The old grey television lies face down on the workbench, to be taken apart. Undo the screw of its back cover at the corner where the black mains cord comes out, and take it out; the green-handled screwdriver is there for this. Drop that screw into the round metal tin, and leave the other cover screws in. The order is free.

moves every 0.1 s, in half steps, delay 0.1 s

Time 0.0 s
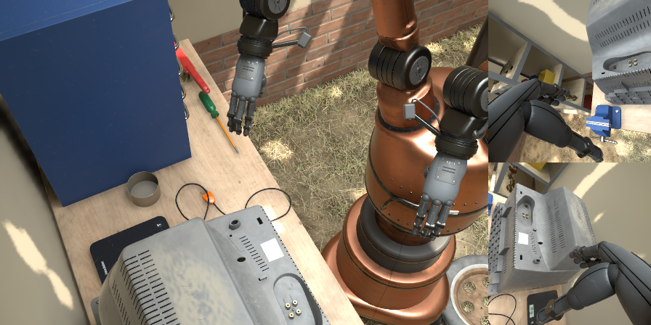C555 R498708426500600501467501406081t513490603i518589604m503590605r489590602e562662499 L571708372501600500534499594081t513510603i518411604m503411605r489410602e649665432

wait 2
Ri501500500r500491501
Rm501500500r500464495
Ri502500500m502500500r502446473
Rr502455456
Rr502478459
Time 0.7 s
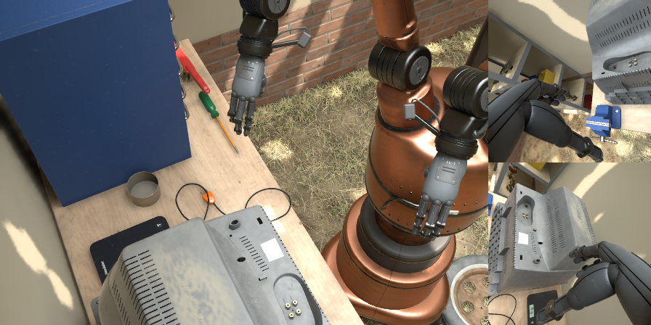C555 R498708426500600501467501406081t513490603i519589604m504590605r489556597e562662499 L571708372501600501534499594081t513510603i518411604m503411605r489410602e649665432

Rr501496477
hold
Rt500501500i500499500m500499500r500500497
R498506507500502500500t500512501i500485501m500488500
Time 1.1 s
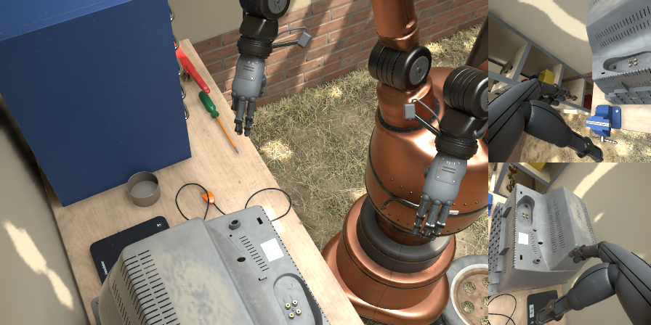C555 R498708426500600501467501406081t513489603i520589604m505590605r492534557e562662499 L571708372501600501534499594081t513510603i518411604m503411605r489410602e649665432

R495516518500504500500
R492532536500506500500t500515501i500487500m500488500
R488550556501510502500t500511500i500496500m500489500
R484562570501514502500t500506500i500495500m500495500 L501498502
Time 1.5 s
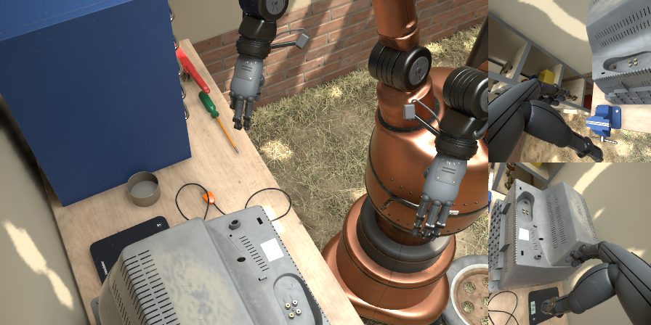C555 R497713432500600501463501407060t513503605i520574605m505577605r491534556e565662502 L571708372501600501534499594081t513510603i518411604m503411605r489410602e649665432

R482568579501516502500t500504500m500495500
R481572581502516501500t500506500m500499500
R480572579502516501500t501515499i500494500m500494499r500500498
R480572579502518501500t500506500i500497500m500497500r500500499
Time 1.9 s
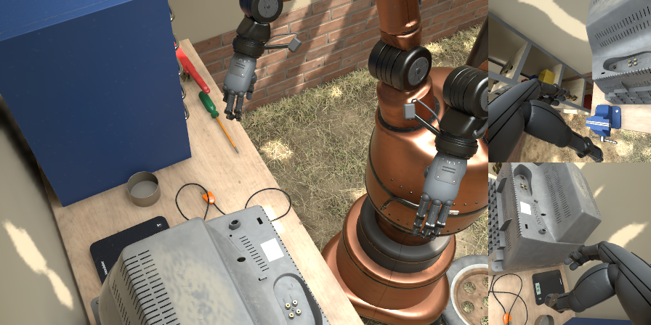C555 R493727447499600502454501411049t513509605i520570605m505571605r491534555e567662505 L571708373501600501534499594081t513510603i518411604m503411605r489410602e649665432

R481574581501518502500t500496500i500501500m500499500r500500501
R481574581501516502500r500500501
R480572579502516501500
R478572580502516501500
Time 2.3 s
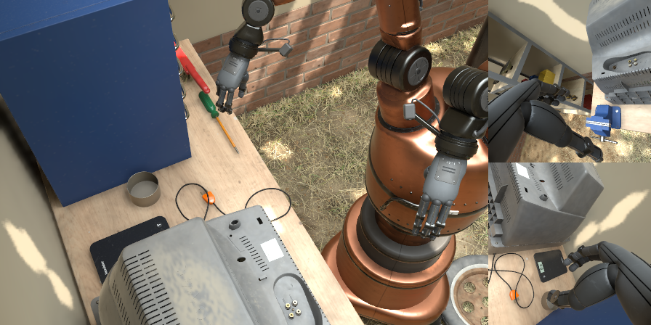C555 R489743464498600502443501418045t513512605i520569605m505569605r491534555e566663507 L571708372501600501534499594081t513510603i518411604m503411605r489410602e649665432

R480574579502516501500
R480574579502516501500
R481574581501516502500
R481572581501516504500
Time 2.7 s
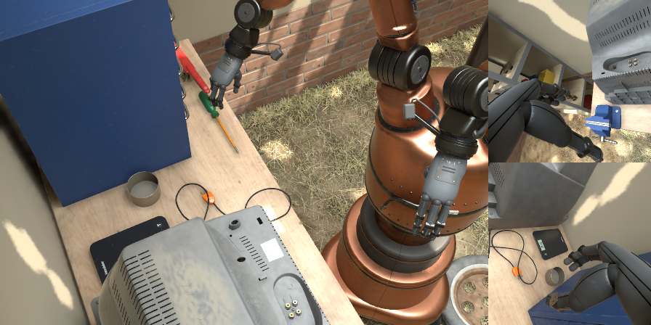C555 R484759482498600504433502426048t513509605i520570605m505569605r491534555e559664505 L571708372501600501534499594081t513510603i518411604m503411605r489410602e649665432

R478572580503516503500e418532431
R476572580503516503500e409548440
R479574582501516504500
R479572582501516504500
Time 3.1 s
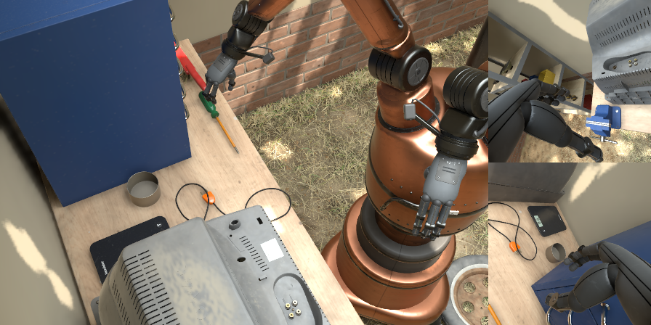C555 R479777501497600505423501436048t513509605i520570605m505569605r491534555e536675489 L571708372501600501534499594081t513510603i518411604m503411605r489410602e649665432

R481572581502516501500
R482572579502516501500
R482572579501516502500
R481568577501516502500
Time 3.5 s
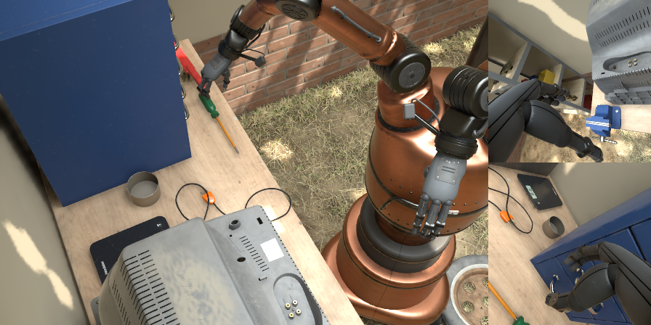C555 R475794519497600507416501446048t513509605i520570605m505569605r491534555e520693490 L571708372501600501534499594081t513510603i518411604m503411605r489410602e649665432

R482564570501516502500
R486552557501512502500
R491534538501508502500
R496518520
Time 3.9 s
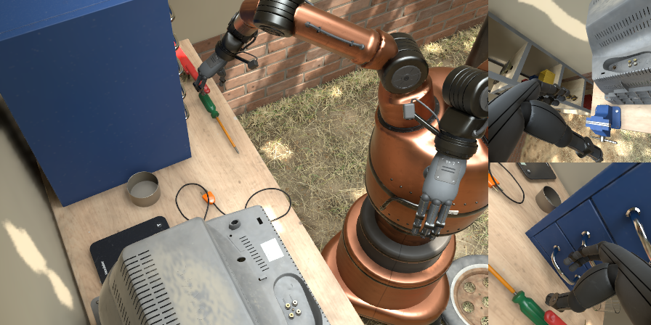C555 R471807533497600507411500455048t513509605i520570605m505569605r491534555e513707496 L571708373501600501534499594081t513510603i518411604m503411605r489410602e649665432

R500506506
hold
hold
R502500499502502501500
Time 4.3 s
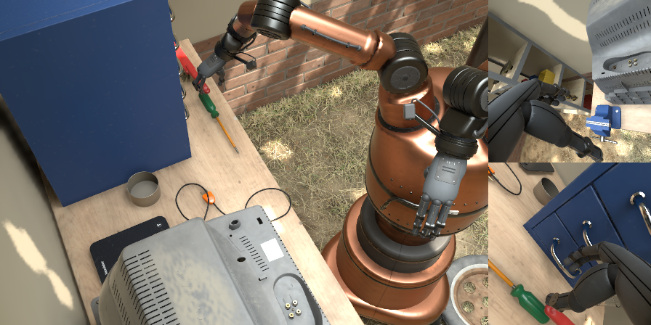C555 R470808535496600507411500455048t513509605i520570605m505569605r491534555e512708496 L571708372501600501534499594081t513510603i518411604m503411605r489410602e649665432

R502508499505500503500
R503518497509500503500
R506534492517500507500
R510546491522500512500
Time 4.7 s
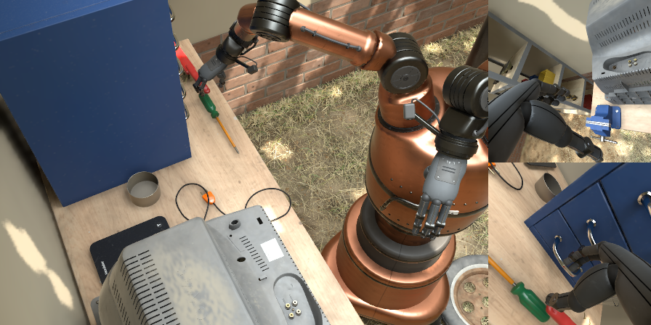C555 R471812534493599515410500456048t513509605i520570605m505569605r491534555e511709494 L571708373501600500534499594081t513510603i518411604m503411605r489410602e649665432

R512556490527500513500
R510562493527500513500e479566450
R506562500524500511500e478588442
R499558511517500509500e484598446
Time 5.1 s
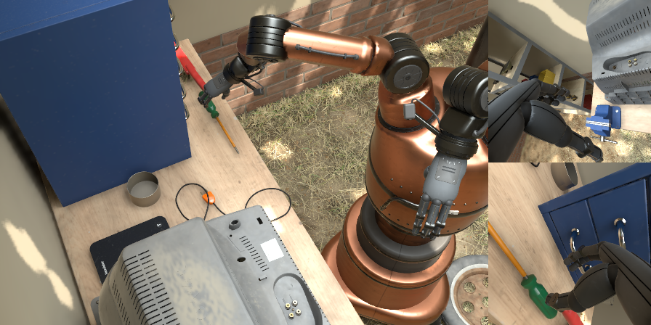C555 R473825534484593533410500455048t513509605i520570605m505569605r491534555e507723484 L571708372501600501534499594081t513510603i518411604m503411605r489410602e649665432

R490556522510500505500e490600467
R486552529505500503500e494580495
R488544529e498558515
R490538524
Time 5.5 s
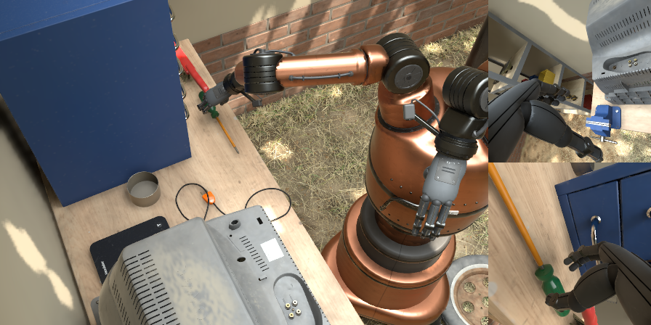C555 R470835539481591538410500455048t513509605i520570605m505569605r491534555e506738481 L571708372501600501534499594081t513510603i518411604m503411605r489410602e649665432

R493528517
R495520510
R497514505
R499508504
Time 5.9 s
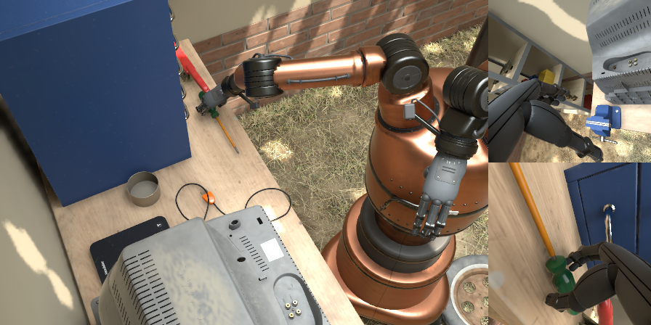C555 R469841542481591538410500456048t513509605i520570605m505569605r491534555e506745485 L571708372501600501534499594081t513510603i518411604m503411605r489410602e649665432

hold
R501504502
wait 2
R499500502i501500500
R497498505t500506500i501495500m500495500
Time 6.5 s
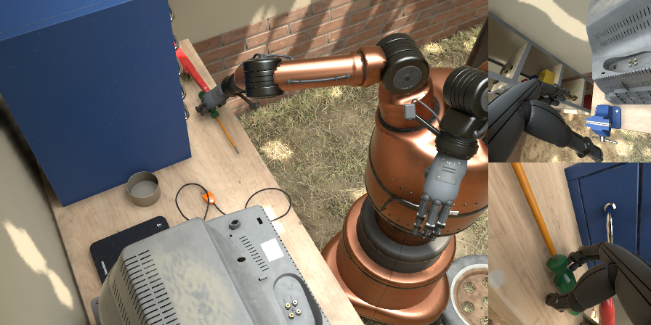C555 R468842543481591538410499455048t513509605i520570605m505569605r491534555e506746485 L571708372501600501534499594081t513510603i518411604m503411605r489410602e649665432

Ri500495500
Ri500495500m500495500
Rt500504500i500495500m500495500
Rt500504500i500495500m500495500
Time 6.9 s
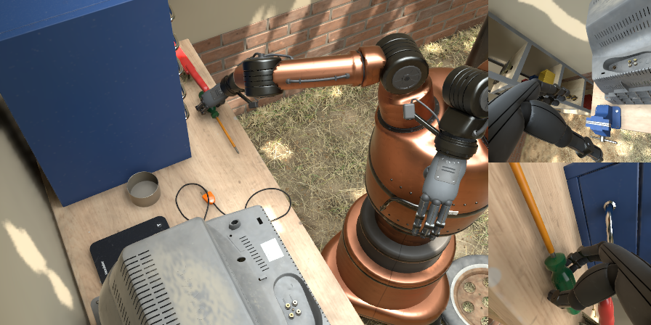C555 R468841543481591538410500456037t513515605i520565605m505564605r491534555e506746486 L571708372501600501534499594081t513510603i518411604m503411605r489410602e649665432

Rt500504500i500495500m500495500
R500500500t500504500i500495500m500495500
Rt500504500i500495500m500495500
Rt500502500i500495500m500495500
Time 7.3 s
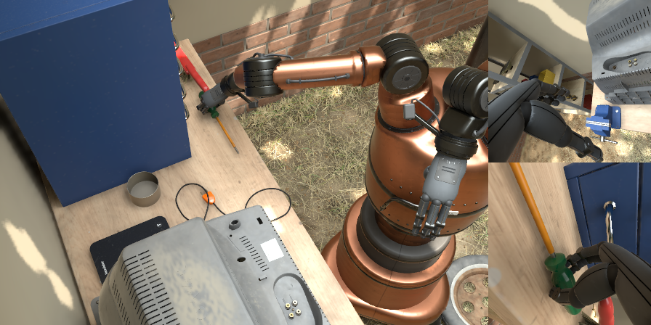C555 R468841543481591538410500456028t513518605i520559605m505559606r491534555e506746485 L571708372501600501534499594081t513510603i518411604m503411605r489410602e649665432

Rt500499500i500495500m500500499
Ri500495500
Ri500495500m500501500
Ri500494500
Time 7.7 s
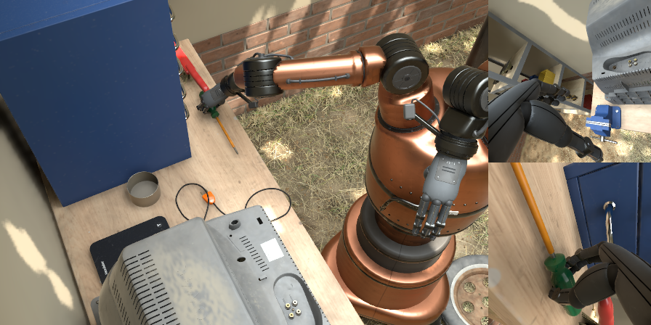C555 R468841543481591538410500456028t513517605i520555606m505558605r491534555e506746485 L571708372501600501534499594081t513510603i518411604m503411605r489410602e649665432

Rt500506499i500498499m500499500
Rt501515497i499495498m500495498r500500498
Rt501522495i499492497m500492497
Rt501515497i499493498m500494498r500500497
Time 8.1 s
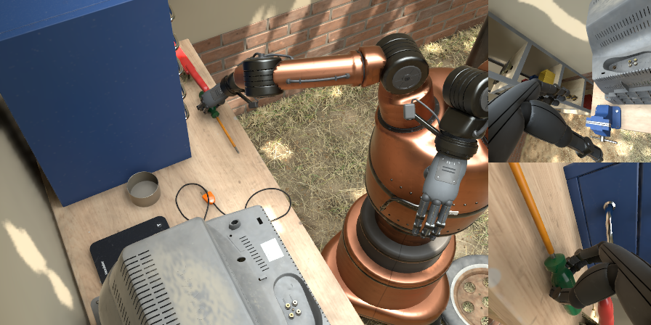C555 R468841543481591538410500456023t513520604i520554605m505558605r491534554e506746485 L571708372501600501534499594081t513510603i518411604m503411605r489410602e649665432

Ri499492498
Rr500500498
Rt501512497r500500498
Rt501514496i499491497m500493498r500500498
R500500500t501517495i498490497m500492497r500500498
R503498497t501518495i498489497m500491497r500501498
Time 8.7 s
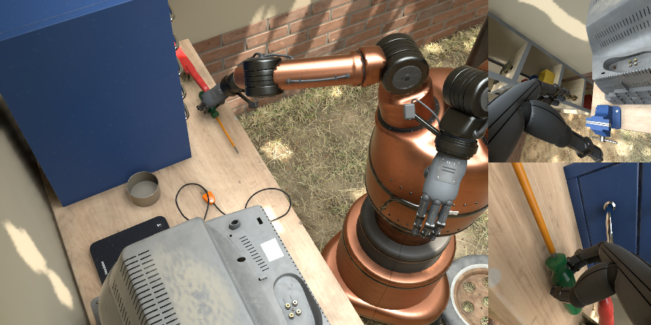C555 R468841543481591538410500456023t513520604i520554605m505558605r491534550e506746485 L571708372501600501534499594081t513510603i518411604m503411605r489410602e649665432

R505494490t501512497i499492498m499494498r500501498
R509488481500506500500r500501498
R512482469500512500500r500501498
R515478460500518500500e504474444
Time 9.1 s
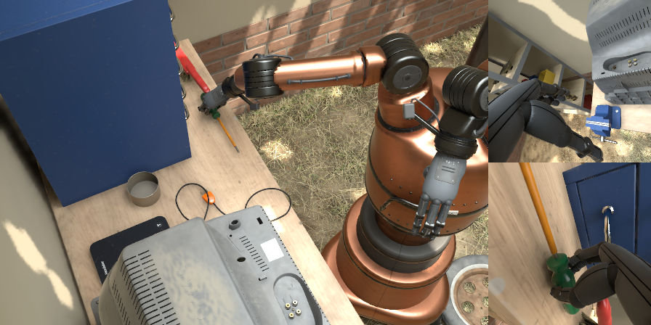C555 R470840540482591539409500458023t513520604i520554605m505557605r491535548e506744483 L571708373501600500534499594081t513510603i518411604m503411605r489410602e649665432

R516474457500526500500t502513497r500501499e509476426
R515474460500532500500t502515496i498491497m500494498e515484418
R512476465498536501500t502517495i498490496m500493497e521494416
R506478471500536500500t502518495m500492497e524500422
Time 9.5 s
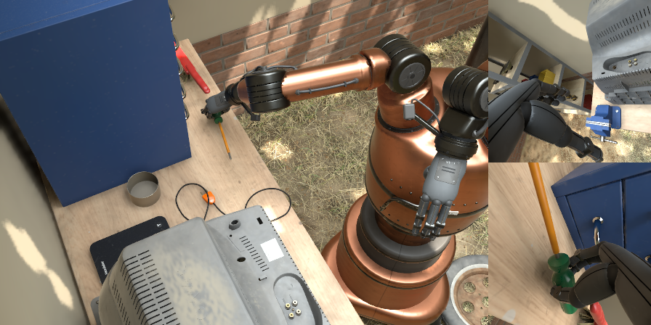C555 R473835531491591541402500478022t513520604i520554605m505557605r491536547e508739469 L571708372501600501534499594081t513510603i518411604m503411605r489410602e649665432

R501482477500536500500t502519494i498488496m500491497e527506425
R501484477500538500500e528508435
R501484477500538500500e526498446
R503486474500536500500e523488458
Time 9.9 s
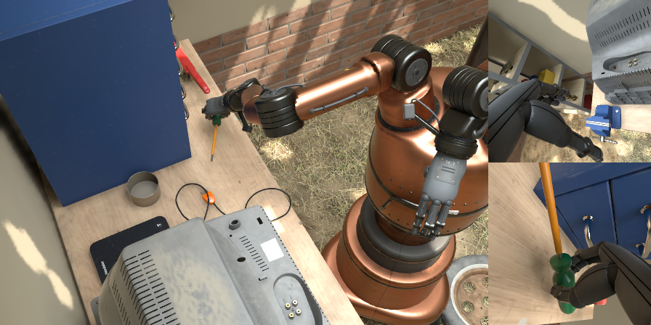C555 R474831526503591542400500507022t513521604i520554605m505557605r491536547e514740453 L571708372501600500534499594081t513510603i518411604m503411605r489410602e649665432

R504492472499536498500e521488464
R505496469499538498500e519484467
R507502467500538500500e517486472 Le500498500
R508504464500536500500e514484479
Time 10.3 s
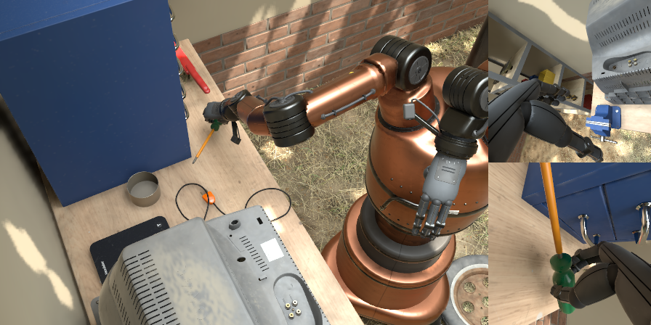C555 R476829520515591539406500534021t513521604i520554605m505557605r491536547e519737444 L571708372501600501534499594081t513510603i518411604m503411605r489410602e649665432

R509504462500536500500e509476489
R507502462500538500500e501470502
R508506464499538498500e494466514
R509504466499536498500e489464524
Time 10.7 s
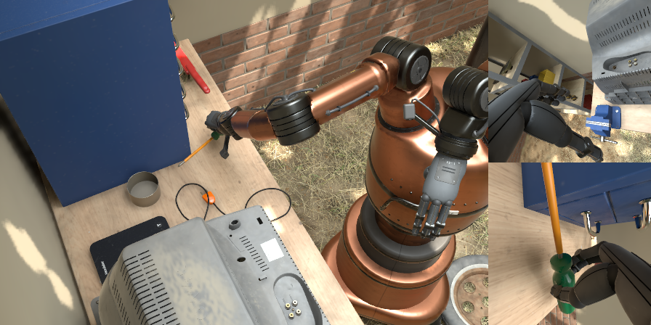C555 R478831510526591533422500562021t513521604i520554605m505557605r491536547e520731443 L571708372501600501534499594081t513510603i518411604m503411605r489410602e649665432

R509502466500536500500e486470529
R508502464500538500500e483476534
R509504466500538500500t501519495e482484537
R508506470500532500500e483490534
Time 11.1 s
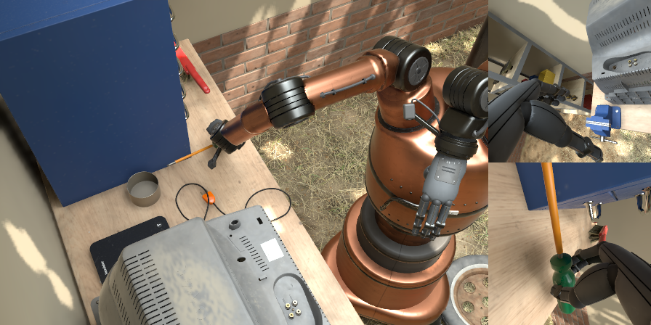C555 R480832502534591525442500581021t513521604i520554605m505557605r491536547e517725449 L571708372501600501534499594081t513510603i518411604m503411605r489410602e649665432

R507510475499526498500e486498529
R505514482499520498500e489508520
R505518488500512500500e490514516
R503522495500506500500
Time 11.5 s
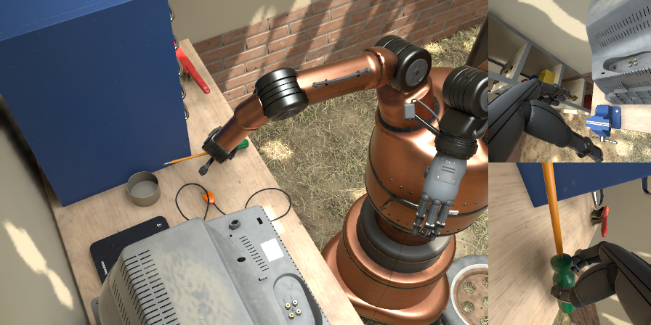C555 R482835498538591519455500589021t513521604i520553605m505556605r491536547e514727454 L571708372501600501534499594081t513510603i518411604m503411605r489410602e649665432

R502524499
R501522502e494518508
R500518500e495512510
R500512500e495506512
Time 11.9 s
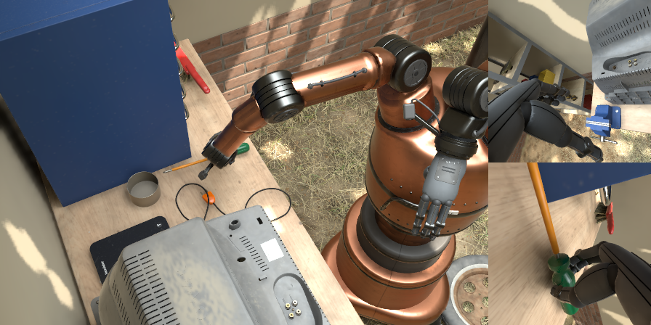C555 R482840497538590519456500590022t513521604i520553605m505556605r491536547e513731456 L571708372501600501534499594081t513510603i518411604m503411605r489410602e649665432

R500508500e496506507
Re497502505
hold
hold
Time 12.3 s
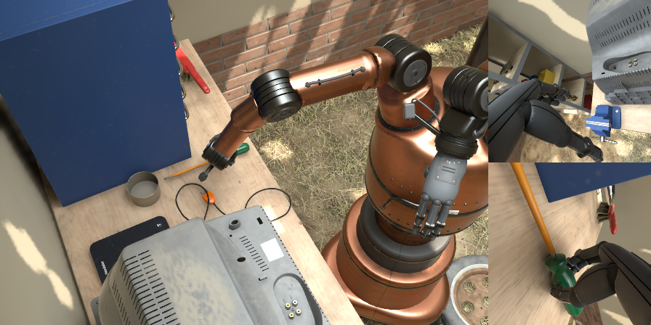C555 R481841497538590519456500590022t513521604i520553605m505556604r491536547e512731457 L571708372501600501534499594081t513510603i518411604m503411605r489410602e649665432

hold
Rt501510498i499494499m500496499
Rt500501500i500499500m500499500
Rt500498500i500502500m500502500
Rt500497500i500505500m500504500
R501502502t500491499i500514499m500511500r500499502
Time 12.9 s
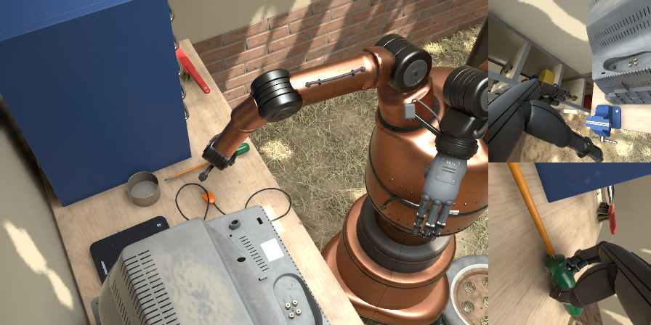C555 R482841497538590519456500590026t513517605i520554605m505557604r491536547e512731457 L571708372501600501534499594081t513510603i518411604m503411605r489410602e649665432

Rt500488499i500520499m500514500r500499504
Rt500490499i500520499m500509500r500499504
Rt500497500i500515499r500499505
Rm501500501r500499504
